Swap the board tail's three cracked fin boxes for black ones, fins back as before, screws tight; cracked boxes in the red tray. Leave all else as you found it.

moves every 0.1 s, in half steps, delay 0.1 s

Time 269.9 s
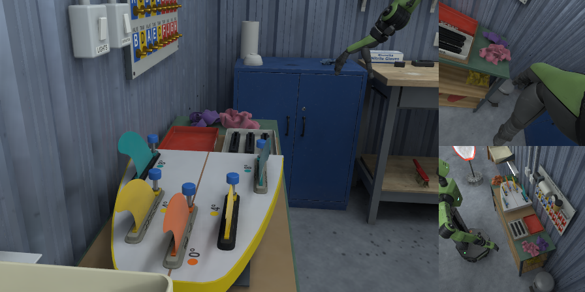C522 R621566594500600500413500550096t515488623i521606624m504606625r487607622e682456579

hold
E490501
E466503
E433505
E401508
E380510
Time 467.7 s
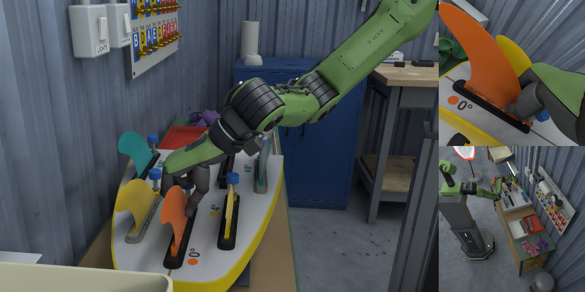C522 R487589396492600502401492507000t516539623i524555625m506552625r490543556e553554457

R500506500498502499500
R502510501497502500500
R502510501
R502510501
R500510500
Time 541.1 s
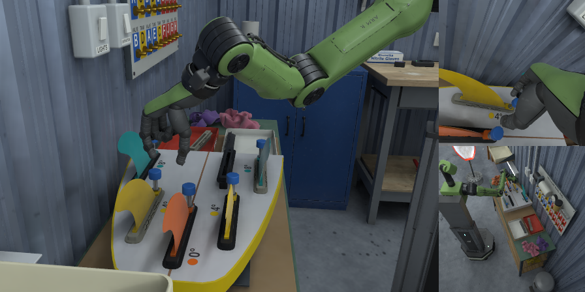C522 R477569413499600501411499545027t515518625i515576625m507543575r490540566e545544454

B500500462
B500500481
hold
R502500497
R501500498
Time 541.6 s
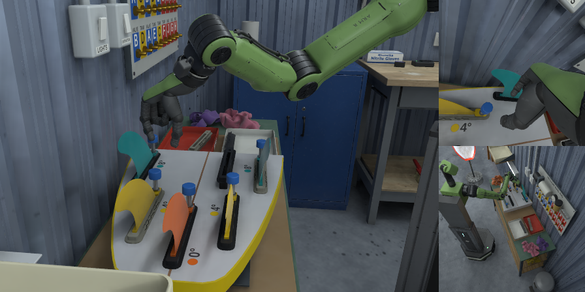C522 R473569430499600501415499553027t515518625i515576625m507543575r490540566e545544467

hold
hold
R494506490500494500500
R486516480500486500500
R483532477500482500500
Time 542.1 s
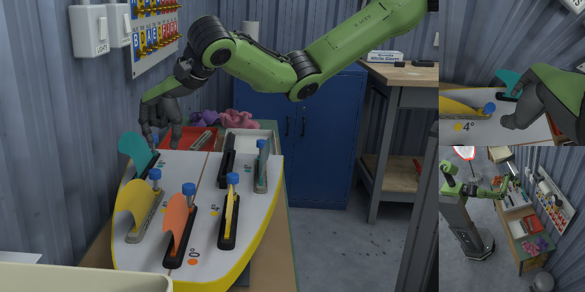C522 R473570428500600500413500550027t515518625i515576625m507543575r490540566e545544466

R484544479500484500500
R491546488500488500500
R499542495500492500500
R501536498
R500532500500496500500
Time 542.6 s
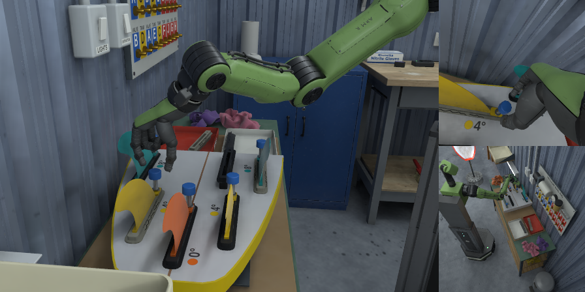C522 R470581425500600500408500539027t515518625i515576625m507543575r490540566e547547465

R500518500
hold
hold
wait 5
Rt500506500i500495500
hold
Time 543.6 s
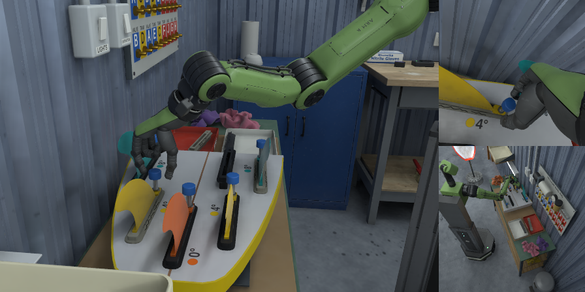C522 R470584425500600500408500538027t515518625i515576625m507543575r490540566e548548465

Rt500506500i500495500
Rt500505500i500495500
Rt500504500i500495500
Rt500505500i500495500
Rt500505500i500495500
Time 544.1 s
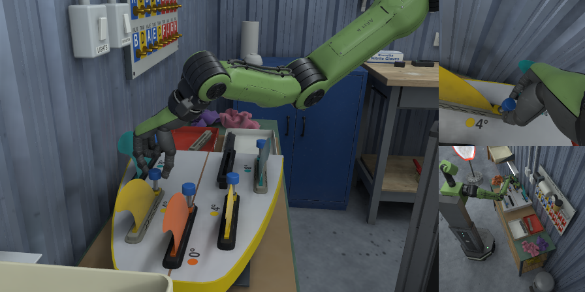C522 R470584425500600500408500538014t515526625i515567625m507543574r490540566e548548465

Rt500505500i500499500
Rt500502499i500497499
Rt500505498i501493498m500500498r500500499
Rt501508497i502489497m500500497r500500497
Rm500500497
Ri501491498m500500497r500500497
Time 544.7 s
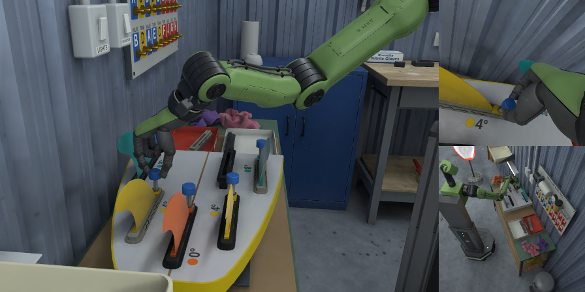C522 R470584425500600500408500538010t515529624i515565625m507543572r490540564e548548465

Rm500500497r500500497
Rm500500497r500500497
Rm500500497r500500497
hold
Rm500500497r500501497
hold
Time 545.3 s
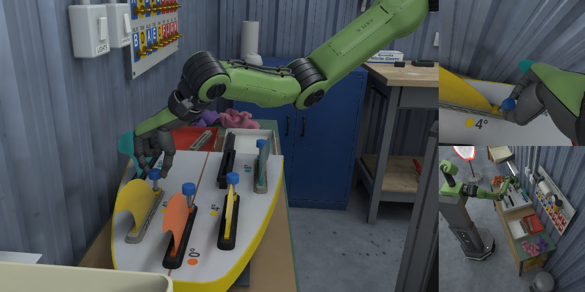C522 R470584425500600500408500538010t515529624i515565625m507544567r490540559e548548465

Rm500500497
Rm500501498r500501499
hold
hold
Rm500501499r500501499
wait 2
Rt501504499i501496499m500499502r500499501
Rt500496500i500504500m500499503r500499503
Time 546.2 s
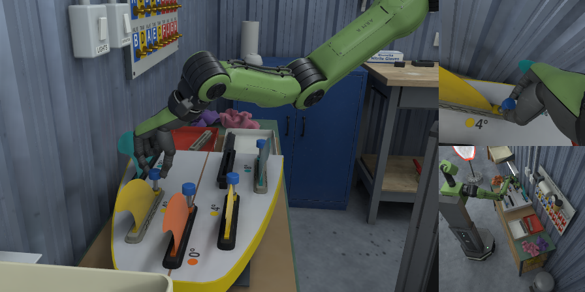C522 R470584425500600500408500538011t515529624i515565625m507545563r490543556e548548465

Rt500495500i500505500
Rm500500502r500500503
Rm500500502
Rm500500502
Rt500501500i500498500m500500502r500499501
Rt500505499i500495499r500499501
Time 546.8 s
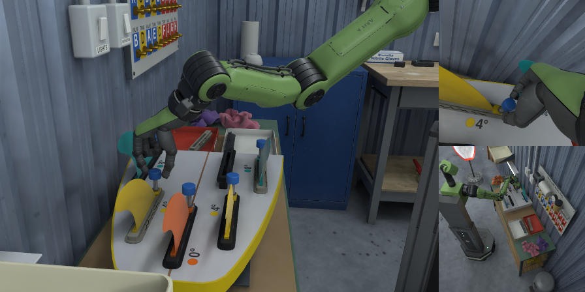C522 R470584425500600500408500538018t515524624i515570625m507544567r490542560e548548465

Rt501511498i501490498m500500501
Rt501513498i502488498m500500501r500500501
Rt498510498i502488498
Ri502489498r500500501
Rt497510498i503489497m500500501
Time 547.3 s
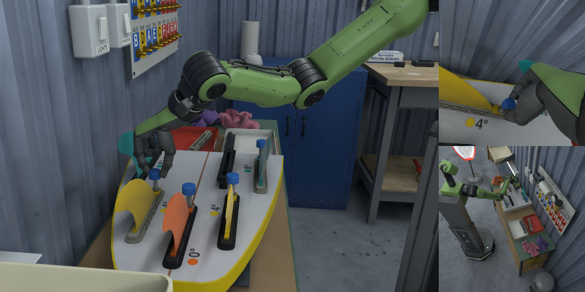C522 R470584425500600500408500538010t515530624i516566625m507544569r490541561e548548465

Rt496511498i504488497
Rt496512498i505488497
Rt496513498i505487497
Rt497513498i503487497
Rt498513498i501487497
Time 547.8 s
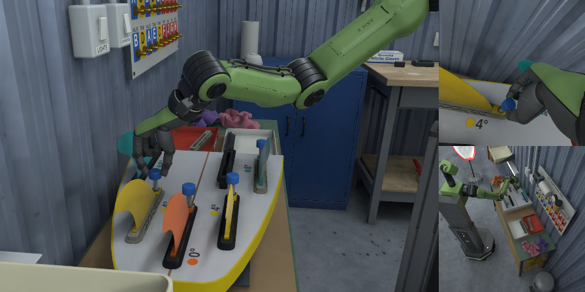C522 R470584425500600500408500538006t507532624i524563626m507544570r490541562e548548465

Rt500513498i499487497
Rt497501500i503498500
Rt495498500i504501500
Rt496497500i504502500r500500501
Rt500495500i499504500
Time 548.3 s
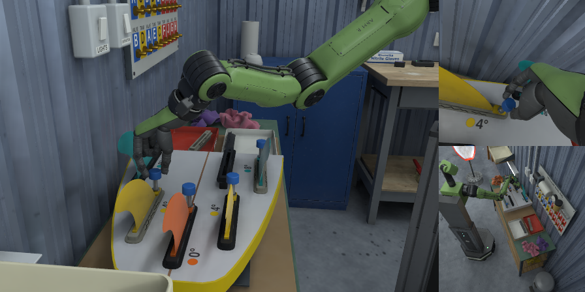C522 R470584425500600500408500538004t499534624i530561626m507544570r490541562e548548465

Rt508493500i492507500
Rt514492500i487507500
Rt514494500i487505500
Rt509500499i492499499
Rt504508498i497492498
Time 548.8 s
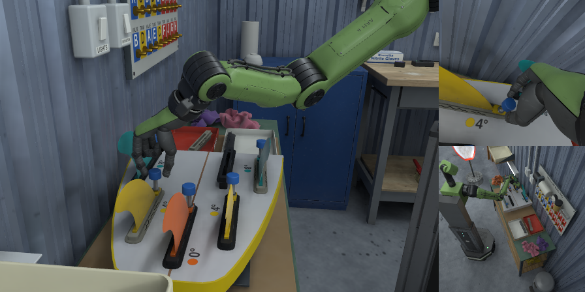C522 R470584425500600500408500538016t512526624i518569626m507544570r490541563e548548465

Rt501512498i500488498
Rt498511498i501488498
Ri502489498
Rt497510498i503489497
Rt497511498i505489497
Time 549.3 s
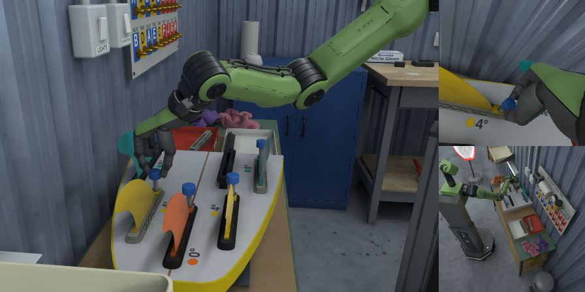C522 R470584425500600500408500538010t514530624i515566626m507544570r490541563e548548465

Rt496511498i505488497
Rt496512498i504488497
Rt497513498i503487497
Rt498513498i502487497
Rt500513498i501487497
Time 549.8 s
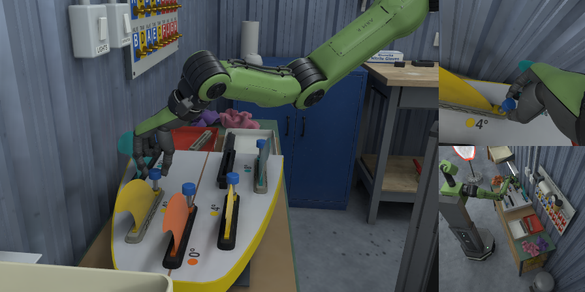C522 R470584425500600500408500538006t505533624i524563626m507544570r490541563e548548465

Rt496502500i503497500
Rt496499500i504499500
Rt495498500i504501499
Rt498496500i501503499
Rt505494500i495506500
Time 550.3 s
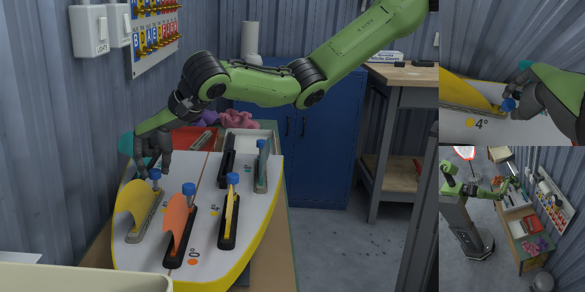C522 R470584425500600500408500538004t499534624i531561626m507544570r490541563e548548465

Rt512492500i489508500
Rt515493500i487506500
Rt511498499i490501499
Rt506505499i495495499
Rt502511498i499489498
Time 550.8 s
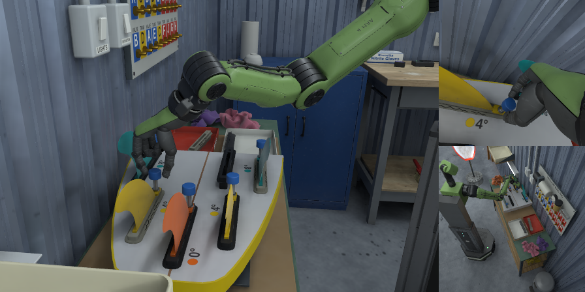C522 R470584425500600500408500538016t514525624i517569625m507544570r490541563e548548465

Rt501512498i501488498
Rt498510498i502489498
Ri503489498
Rt497510497i504489497
Rt496511497i504488497
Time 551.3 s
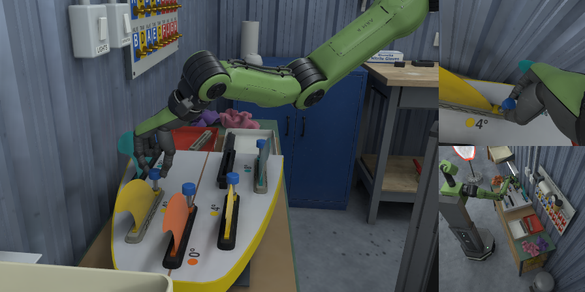C522 R470584425500600500408500538010t514530624i516566625m507544570r490541563e548548465

Rt496512498i504488497
Rt497513498i504487497
Rt498514498i503487497
Rt499513498i501487497
Rt501513498i499487497
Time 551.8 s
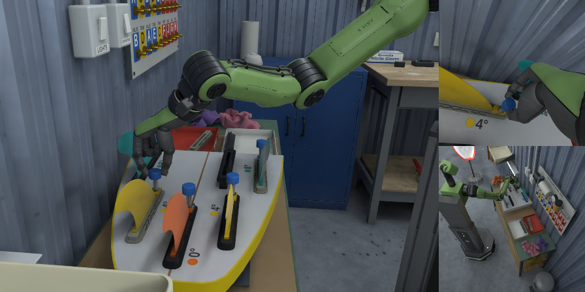C522 R470584425500600500408500538005t506533624i526562626m507544570r490541563e548548465

Rt496501500i502499500
Rt495498500i504502500
Rt497497500
Rt502494500i498505500
Rt509492500i491507500
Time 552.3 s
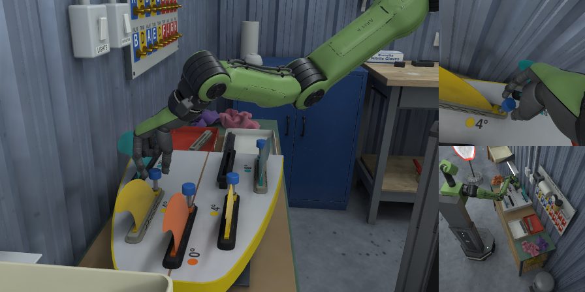C522 R470584425500600500408500538005t499533624i531562626m507544570r490541563e548548465

Rt514492500i487507500
Rt513496499i488503499
Rt507502499i493498499
Rt503509499i498491499
Rt501512498i500488498
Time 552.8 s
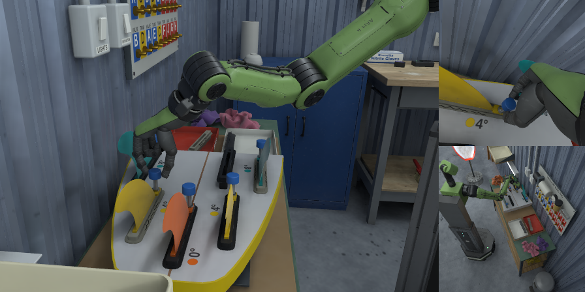C522 R470584425500600500408500538015t515526623i516568625m507544570r490541563e548548465

Rt499510498i502488498
Rt498510498
Rt497510498i503489497
Rt497511498i504489497
Rt496512498i504488497
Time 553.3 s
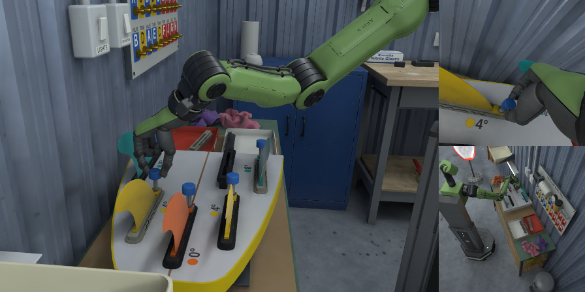C522 R470584425500600500408500538010t513530624i517565626m507544570r490541563e548548465

Rt496513498i504488497
Rt497513498i503487497
Rt499513498i503486497
Rt501513498
Rt497502499i503497499
